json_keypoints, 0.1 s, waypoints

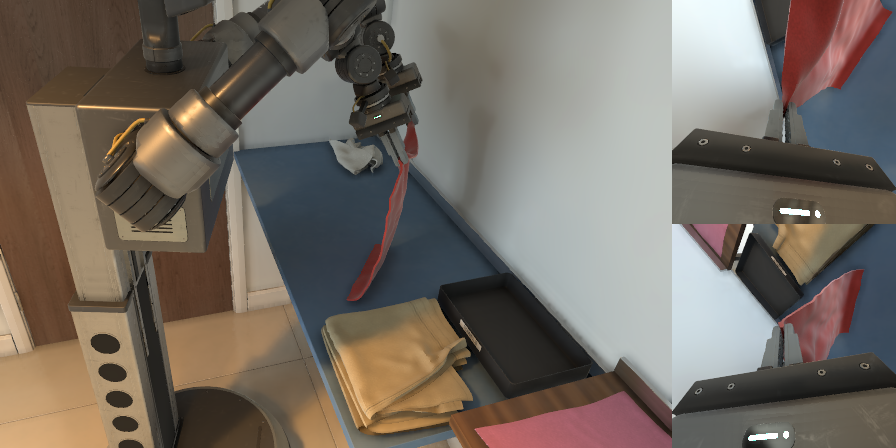R 490 58 404, 48 -11 -87, -85 21 -49, 4. L 539 262 401, 48 -11 -87, -85 21 -49, 6. Base. Camera 317 -964 924, 4 83 -56, 100 -1 5
{"right": {"points": [433.0, 72.1, 508.9, 500.5, 56.0, 410.3, 480.1, 60.9, 398.4]}, "left": {"points": [481.6, 276.2, 505.9, 528.3, 265.1, 395.1, 550.0, 259.8, 407.8]}, "base": [0.0, 0.0, 0.000]}

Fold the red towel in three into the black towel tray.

{"right": {"points": [429.0, 51.2, 589.1, 513.0, 45.7, 503.0, 497.6, 46.7, 490.3]}, "left": {"points": [443.9, 260.3, 587.3, 509.9, 256.2, 486.2, 530.7, 254.7, 503.5]}}
